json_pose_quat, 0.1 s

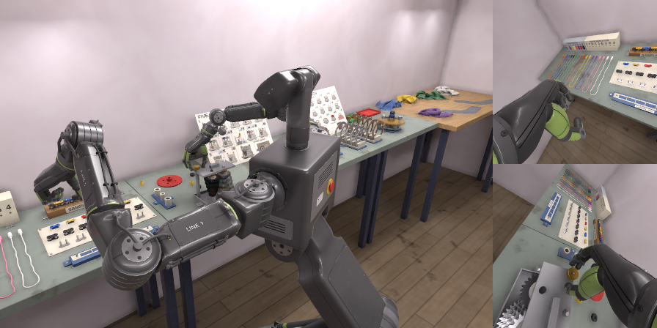R 529 -175 155, 0 0 -100, 58 82 0, 37, tips 15 21 124, 23 72 125, 6 73 125, -10 41 66, -22 39 59. L 458 433 321, 9 -15 -98, -86 -50 0, 23, tips 17 -20 107, 16 -73 108, 6 -44 74, -10 -40 66, -22 -39 60. Base. Camera -314 852 769, 46 -78 -42, -86 -50 -1
{"right": {"position": [0.529, -0.175, 0.155], "rotation": [0.003, 0.304, 0.953, -0.001], "gripper": 0.037, "thumb": [0.015, 0.021, 0.124], "index": [0.023, 0.072, 0.125], "middle": [0.006, 0.073, 0.125], "ring": [-0.010, 0.041, 0.066], "little": [-0.022, 0.039, 0.059]}, "left": {"position": [0.458, 0.433, 0.321], "rotation": [0.044, 0.864, -0.496, 0.078], "gripper": 0.023, "thumb": [0.017, -0.020, 0.107], "index": [0.016, -0.073, 0.108], "middle": [0.006, -0.044, 0.074], "ring": [-0.010, -0.040, 0.066], "little": [-0.022, -0.039, 0.060]}, "base": [0.000, 0.000, 0.000]}

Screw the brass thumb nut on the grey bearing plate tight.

{"right": {"position": [0.530, -0.176, 0.154], "rotation": [0.002, 0.166, 0.986, -0.001], "gripper": 0.028, "thumb": [0.015, 0.026, 0.124], "index": [0.023, 0.067, 0.125], "middle": [0.006, 0.068, 0.125], "little": [-0.021, 0.039, 0.059]}, "left": {"position": [0.458, 0.433, 0.320], "index": [0.017, -0.074, 0.108], "little": [-0.021, -0.039, 0.059]}}
